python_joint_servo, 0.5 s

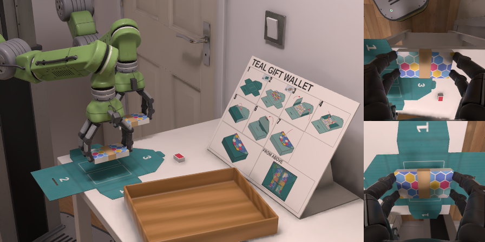R joints -10 -16 77 43 132 132 -106, 498 -123 77, 0 0 -100, -38 -92 0, 93, tips 18 -55 147, 18 54 147, -18 54 147, -18 -55 147. L joints -22 -21 52 87 105 164 14, 402 69 78, 0 0 -100, 39 92 0, 93, tips 18 56 147, 18 -53 147, -18 -53 147, -18 56 147. Torso joints 712. Base. Camera 1469 -1050 747, -56 72 -41, 79 61 -1
right.servo_j([-0.177, -0.277, 1.345, 0.759, 2.300, 2.305, -1.845])
right.gripper.move(0.093)
right.move_thumb(0.018, -0.055, 0.147)
right.move_index(0.018, 0.054, 0.147)
right.move_middle(-0.018, 0.054, 0.147)
right.move_ring(-0.018, -0.055, 0.147)
left.servo_j([-0.381, -0.364, 0.913, 1.518, 1.834, 2.870, 0.241])
left.gripper.move(0.093)
left.move_thumb(0.018, 0.056, 0.147)
left.move_index(0.018, -0.053, 0.147)
left.move_middle(-0.018, -0.053, 0.147)
left.move_ring(-0.018, 0.056, 0.147)
torso.move(0.712)
base.move(0.000, 0.000, 0.000)

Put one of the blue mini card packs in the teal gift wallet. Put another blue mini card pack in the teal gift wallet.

right.servo_j([-0.183, -0.247, 1.171, 0.797, 2.407, 2.133, -1.732])
right.gripper.move(0.078)
right.move_thumb(0.018, -0.046, 0.148)
right.move_index(0.018, 0.038, 0.147)
right.move_middle(-0.018, 0.038, 0.148)
right.move_ring(-0.018, -0.037, 0.147)
left.servo_j([-0.380, -0.365, 0.913, 1.519, 1.834, 2.870, 0.241])
left.gripper.move(0.078)
left.move_thumb(0.018, 0.046, 0.148)
left.move_index(0.018, -0.036, 0.147)
left.move_middle(-0.018, -0.036, 0.147)
left.move_ring(-0.018, 0.035, 0.147)
